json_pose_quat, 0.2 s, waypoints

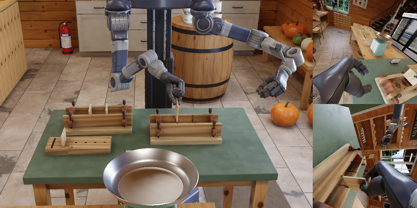R 463 62 157, 66 6 -75, -3 100 5, 0, tips 15 37 124, 16 54 126, 7 44 66, -10 42 59, -21 41 53. L 479 421 211, -1 -78 -62, -100 0 1, 31, tips 15 -24 125, 24 -69 125, 6 -70 125, -10 -40 66, -21 -40 59. Base. Camera 2015 -79 895, -90 3 -43, 3 100 0
{"right": {"position": [0.463, 0.062, 0.157], "rotation": [0.352, -0.007, 0.936, 0.030], "gripper": 0.000, "thumb": [0.015, 0.037, 0.124], "index": [0.016, 0.054, 0.126], "middle": [0.007, 0.044, 0.066], "ring": [-0.010, 0.042, 0.059], "little": [-0.021, 0.041, 0.053]}, "left": {"position": [0.479, 0.421, 0.211], "rotation": [0.311, 0.636, -0.637, 0.306], "gripper": 0.031, "thumb": [0.015, -0.024, 0.125], "index": [0.024, -0.069, 0.125], "middle": [0.006, -0.070, 0.125], "ring": [-0.010, -0.040, 0.066], "little": [-0.021, -0.040, 0.059]}, "base": [0.000, 0.000, 0.000]}

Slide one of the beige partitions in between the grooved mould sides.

{"right": {"position": [0.463, 0.061, 0.155], "rotation": [0.356, -0.005, 0.933, 0.047], "thumb": [0.016, 0.044, 0.123], "index": [0.017, 0.047, 0.123], "ring": [-0.010, 0.041, 0.060]}, "left": {"position": [0.478, 0.421, 0.211], "index": [0.023, -0.070, 0.125], "middle": [0.007, -0.070, 0.125]}}
